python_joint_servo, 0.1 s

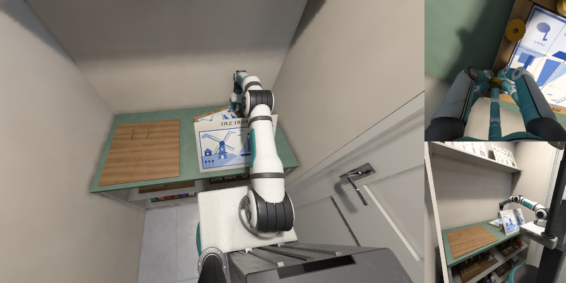R joints 8 66 48 0 66 -79, 779 -99 36, 0 0 -100, 33 94 0, 20, tips 0 -18 146, 18 -5 146, 11 14 146, -11 14 146, -17 -5 146. Torso joints 644. Base. Head -8 56. Camera 15 177 778, 55 -8 -83, -13 -99 0
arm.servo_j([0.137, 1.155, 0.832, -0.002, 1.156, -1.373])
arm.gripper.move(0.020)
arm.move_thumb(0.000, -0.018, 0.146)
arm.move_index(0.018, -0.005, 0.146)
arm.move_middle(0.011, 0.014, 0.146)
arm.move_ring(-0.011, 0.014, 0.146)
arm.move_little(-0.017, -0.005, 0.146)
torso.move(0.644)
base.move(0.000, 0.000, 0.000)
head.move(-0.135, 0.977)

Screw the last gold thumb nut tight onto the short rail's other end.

arm.servo_j([0.136, 1.149, 0.844, -0.002, 1.143, -0.927])
arm.gripper.move(0.005)
arm.move_thumb(0.000, -0.005, 0.140)
arm.move_index(0.002, 0.000, 0.137)
arm.move_middle(-0.001, 0.001, 0.136)
arm.move_ring(0.001, -0.001, 0.135)
arm.move_little(-0.002, -0.001, 0.137)
head.move(-0.136, 0.977)
